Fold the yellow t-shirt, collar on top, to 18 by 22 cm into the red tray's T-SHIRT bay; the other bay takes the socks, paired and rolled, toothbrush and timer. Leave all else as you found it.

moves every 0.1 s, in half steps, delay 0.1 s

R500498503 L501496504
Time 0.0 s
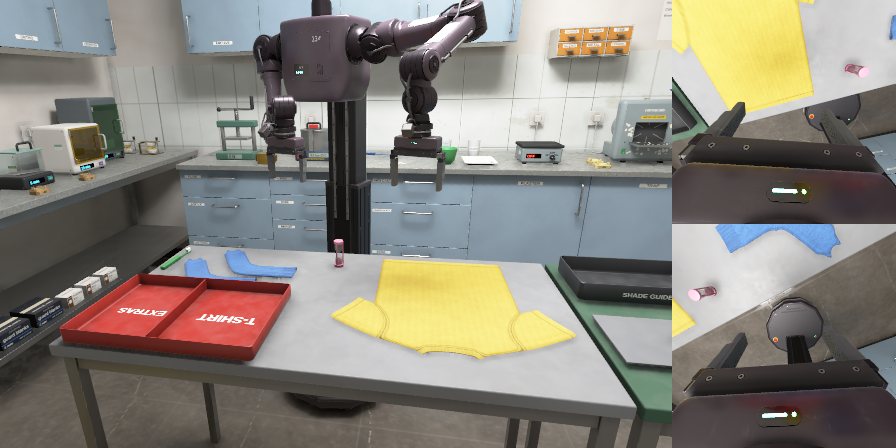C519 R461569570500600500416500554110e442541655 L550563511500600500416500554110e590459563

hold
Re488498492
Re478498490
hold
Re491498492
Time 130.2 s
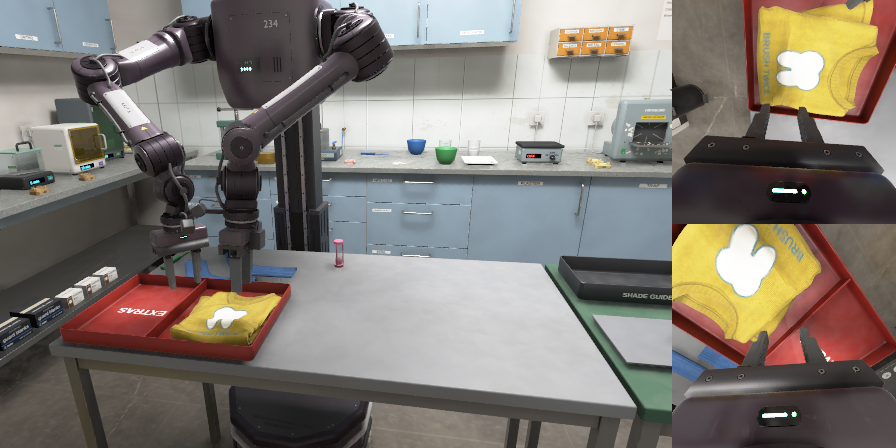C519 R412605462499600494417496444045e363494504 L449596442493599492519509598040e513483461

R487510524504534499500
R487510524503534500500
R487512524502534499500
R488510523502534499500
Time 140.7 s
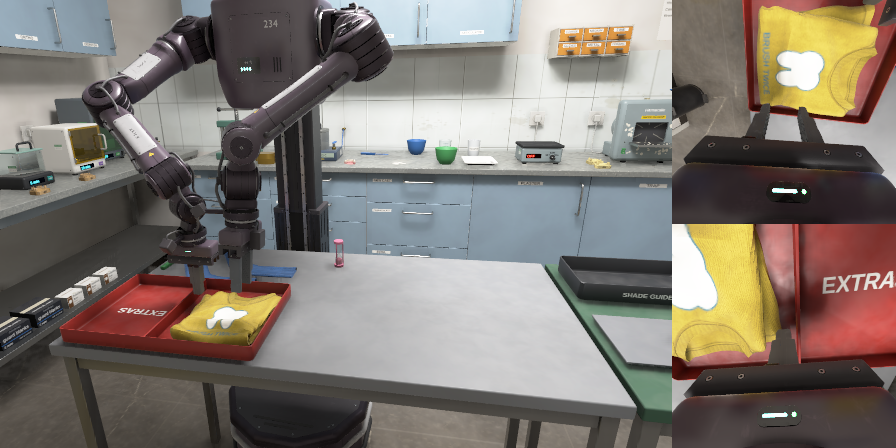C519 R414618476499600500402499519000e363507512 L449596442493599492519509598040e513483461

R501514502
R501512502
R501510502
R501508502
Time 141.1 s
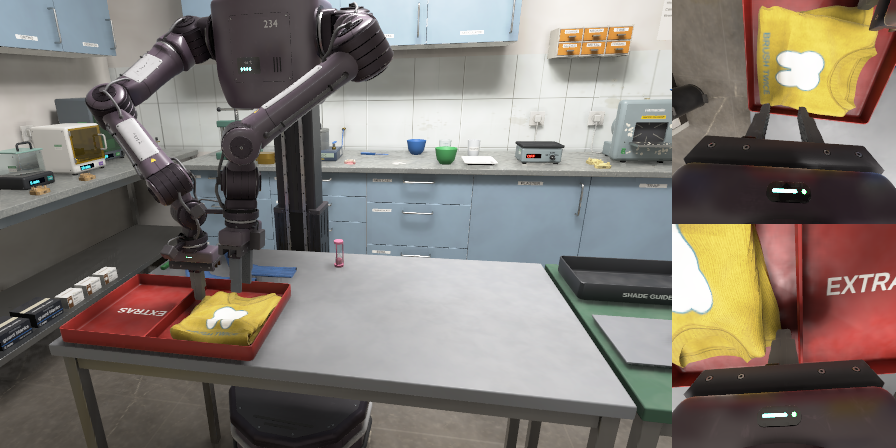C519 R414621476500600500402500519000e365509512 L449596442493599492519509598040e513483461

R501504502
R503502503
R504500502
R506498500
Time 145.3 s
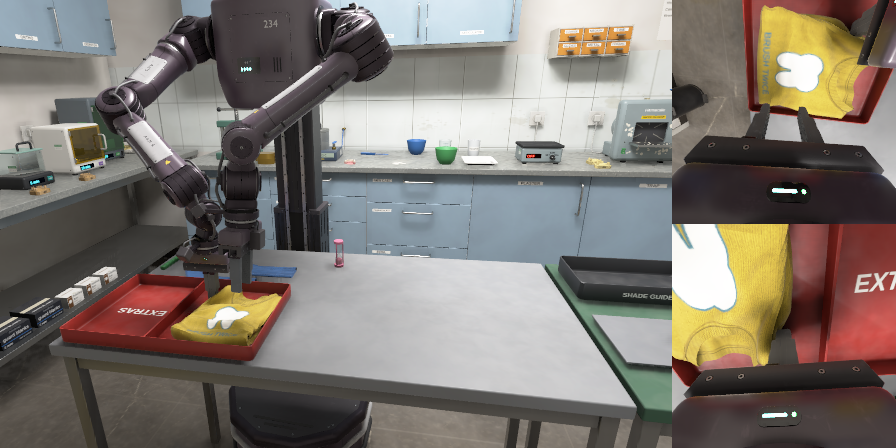C519 R423620474499600500402500519000e371510509 L449596442493599492519509598040e513483461

R497482503
R497480503
R493478504
R490476506
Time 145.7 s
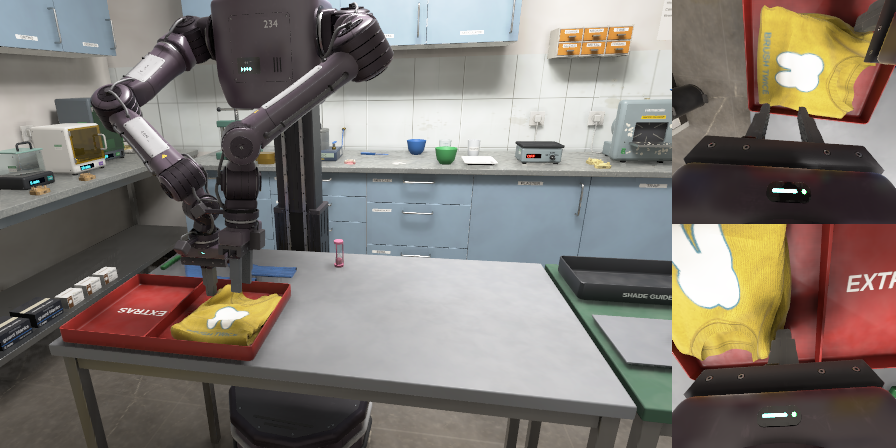C519 R422616474500600500402500519000e368508510 L449596442493599492519509598040e513483461

R488474508
R487474506e485482497
R484474506500500500510
R481474508500500500508
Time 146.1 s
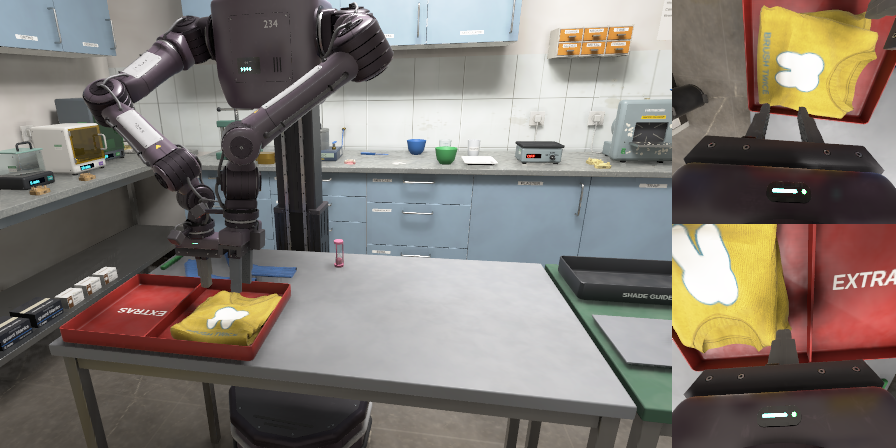C519 R419611475500600500402500518000e363505510 L449596442493599492519509598040e513483461

R478472511500500500512
R473472515
R469470516500500500518
R467470517
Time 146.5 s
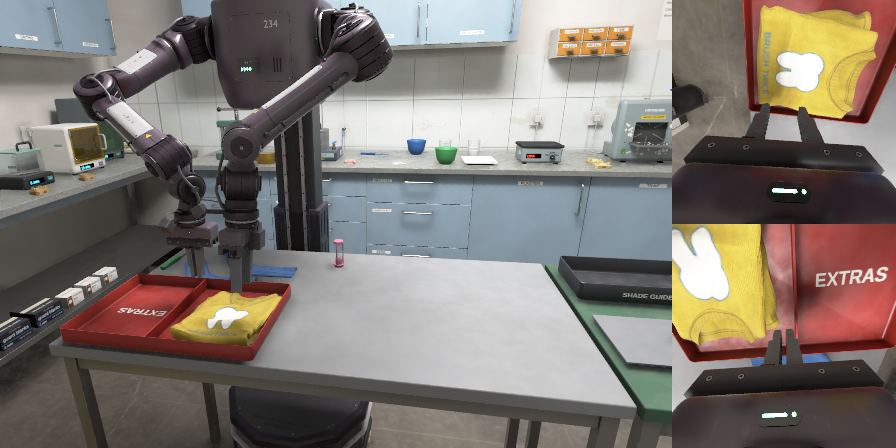C519 R412604478500600500402500519012e356501514 L449596442493599492519509598040e513483461

R467472517500500500512
R472476516
R476478515501500502506
R483484511
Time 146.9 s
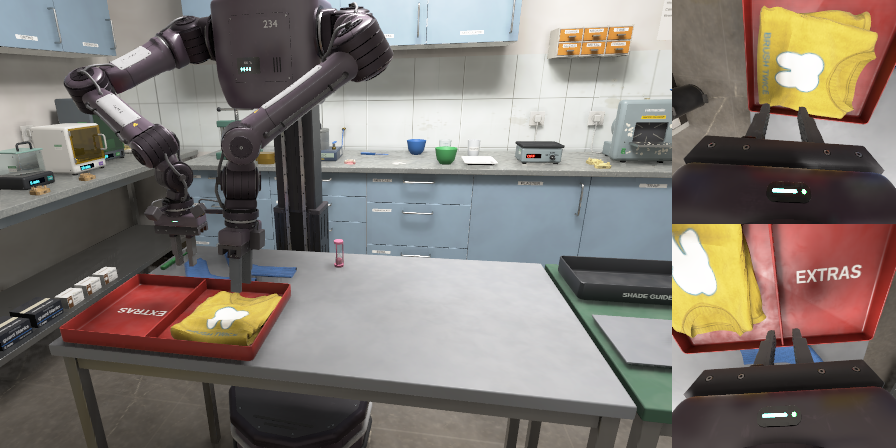C519 R406599481499600500402499519030e350498518 L449596442493599492519509598040e513483461

R488490508
hold
hold
R501498502
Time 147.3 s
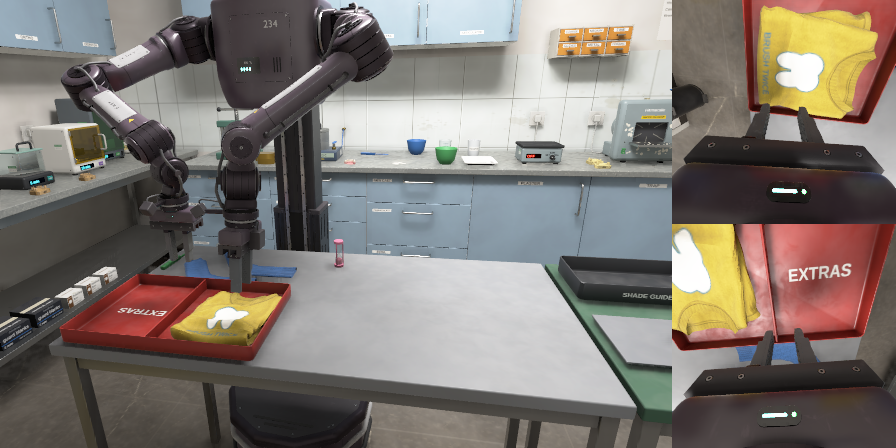C519 R404598482499600500402499519030e349497519 L449596442493599492519509598040e513483461

hold
B500500499
B496498492
B488494478
B479489463
R496498511499500498500 B472486451
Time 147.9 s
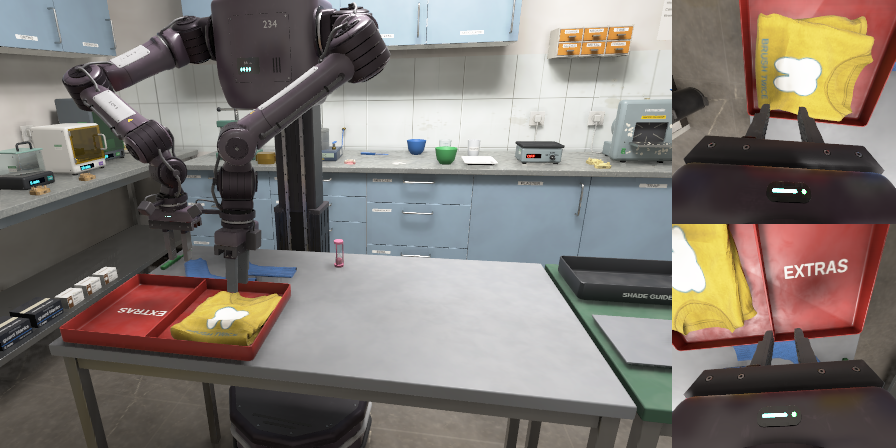C519 R400598487499600501403499523030e345497532 L443597445492599493523508597040e505483463

B467484441
B463482434
B461481431
B462482432
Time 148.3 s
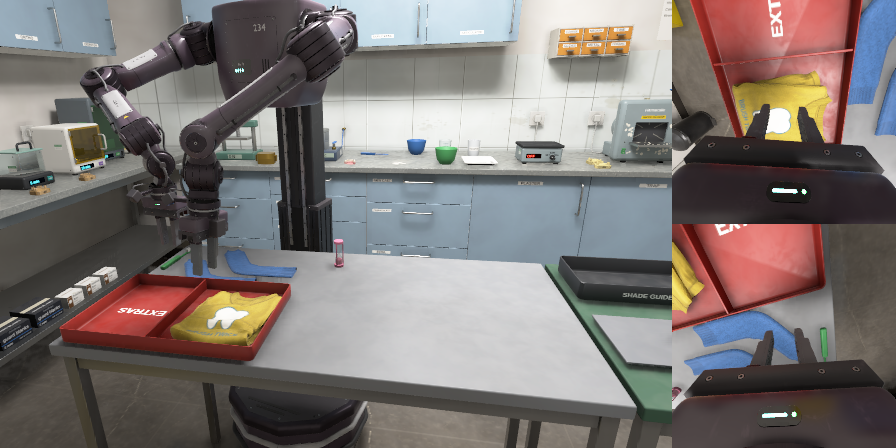C519 R383598519500600500409500541030e337497573 L417596469491599494541509591040e481483474

B464484436
B468486444
B475488454
B482491467
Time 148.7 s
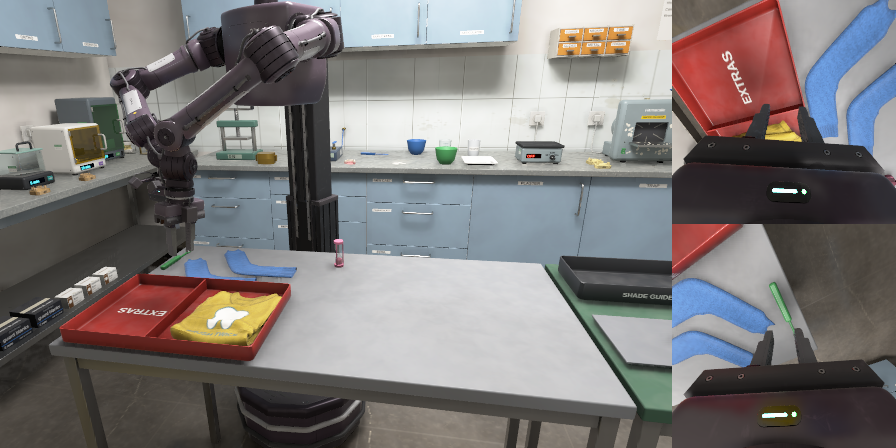C519 R374598551500600500418500557030e339497610 L398596496490599496557509581040e463483487

B490495482
L502502496
hold
hold
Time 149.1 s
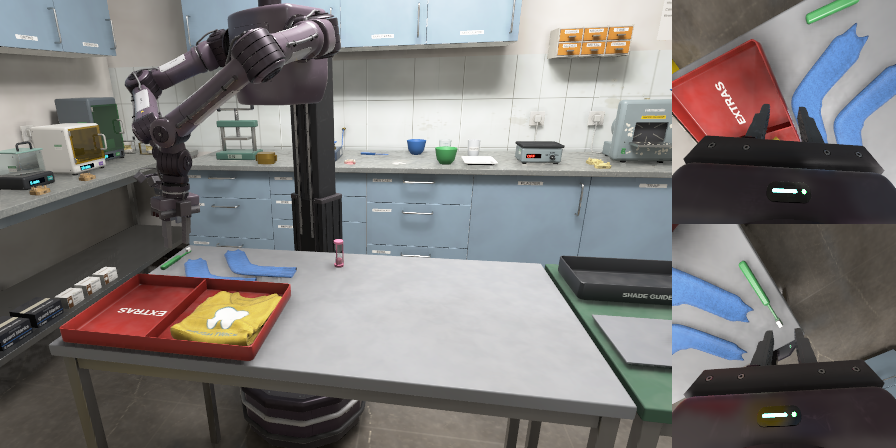C519 R372598559500600500421500561030e340497616 L394596503490599496561509579040e460483490

hold
hold
hold
hold
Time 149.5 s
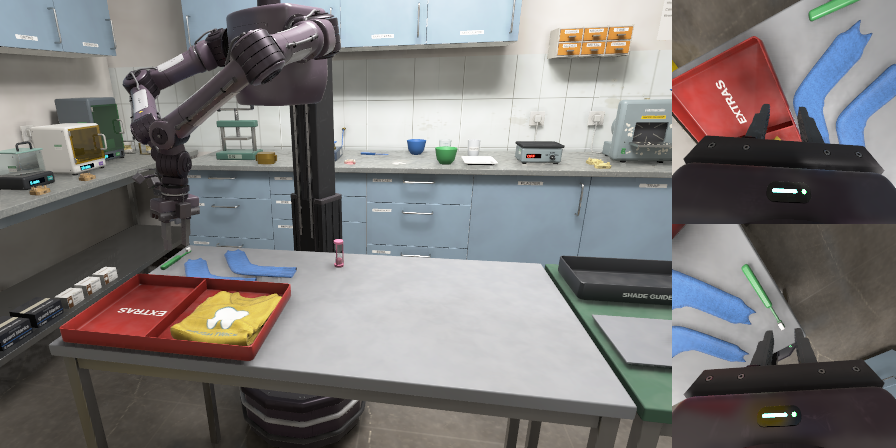C519 R372598558500600500421499561030e340497617 L394596502490599496561509579040e460483490

hold
hold
hold
R504500499500496500500 L508500501500498500500
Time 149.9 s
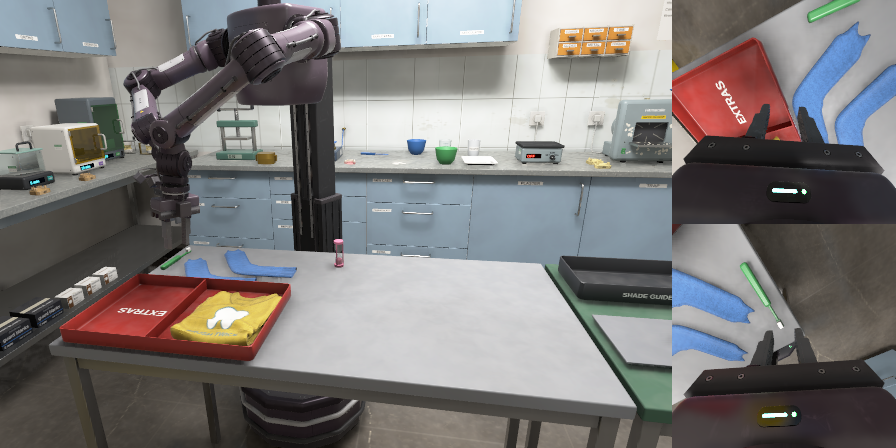C519 R372598558500600501421499561030e340497617 L394597502490599496561509579040e460483490

R507502499500492500500 L513500502500496500500
R509502495500488500500 L518502503500496500500
R509504492500486500500 L521506500502494499500
R511506491500484500500 L526508499502492499500
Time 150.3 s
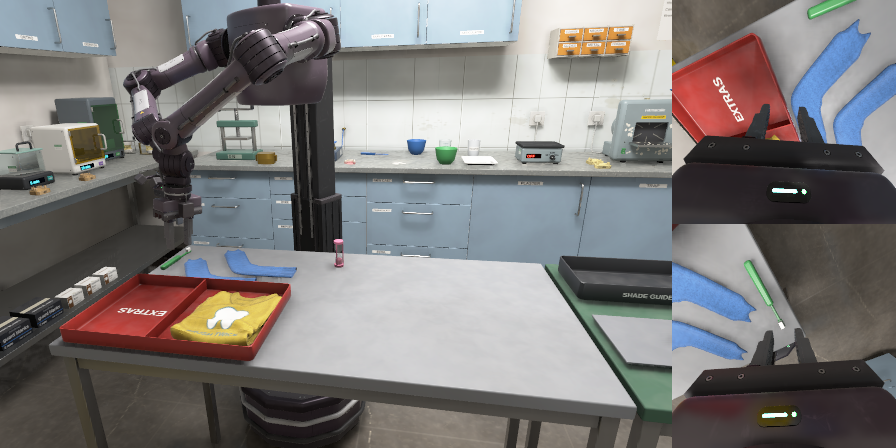C519 R373599557500600500417500555030e340497615 L397597503491599496559508580040e462484489

R513506491500480500500 L528508499502492499500
R514506488500478500500 L531508500500490497500
R515508487498478501503 L533508501500490497500
R517508486498476501500 L533508501502490499500
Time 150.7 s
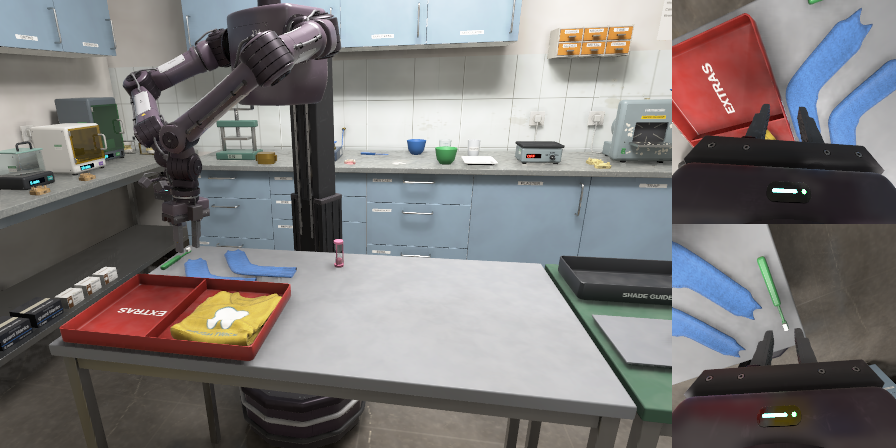C519 R376600555500600501409500542030e342498611 L403599502493600497553507584040e466485488

R517508486500476500500 L535510501502490499497
R517510486500474500500 L537512500502488499500
R517510486500472500500 L538512499502488499500
R517510486500472500500 L540510500500488497500
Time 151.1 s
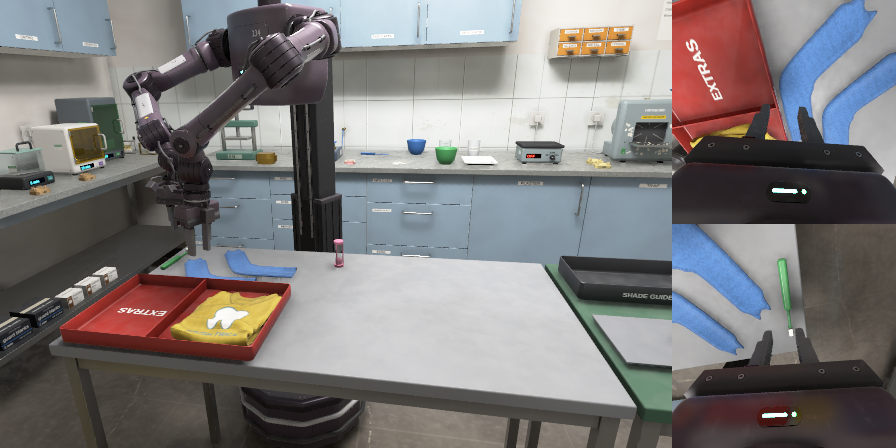C519 R379603551500600500403500523033e344499606 L410602502494600497546505589037e472487486

R518510484500472500500e511498470 L540510500502488496500
R517510486500472500500e512496468 L538510502503488497500
R515508484500474500500 L538512502502488499500
R517508486500474500500 L537512500500488497500
